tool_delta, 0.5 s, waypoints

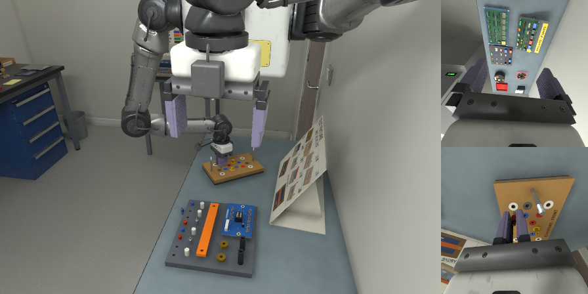R 5 694 1080, 0 100 -1, -52 1 86, 10. L -4 173 351, 0 100 0, 97 0 -24, 94. Base. Camera 779, 0 50 87, 100 0 0

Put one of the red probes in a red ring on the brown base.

R438539511500500491496 L500500500 B500500500
